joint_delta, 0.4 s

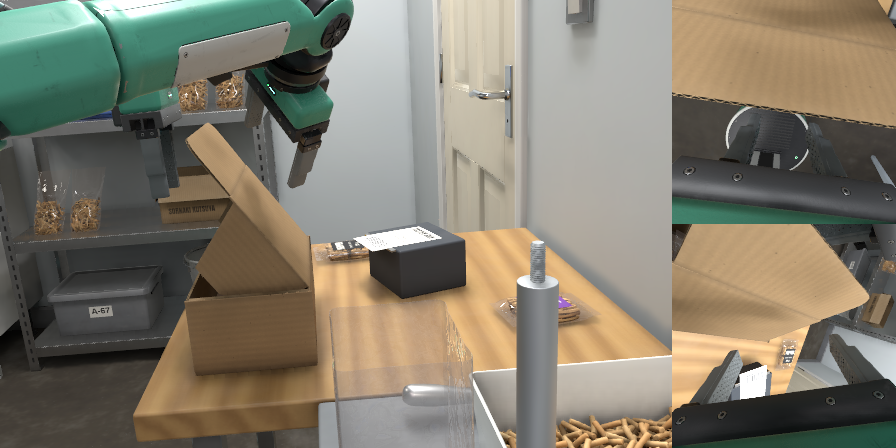R joints 99 24 -88 71 -46 79 12, 649 -3 1028, -26 61 -74, -48 59 65, 97. L joints 102 18 -84 102 101 -96 85, 509 -10 994, 3 -1 -100, -1 -100 1, 51. Torso joints 514. Base. Camera 700 -820 1146, 2 96 -26, 100 -4 -7

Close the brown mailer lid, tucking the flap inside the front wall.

R458436496363517611394500 L498482507462526487486500 B500500500
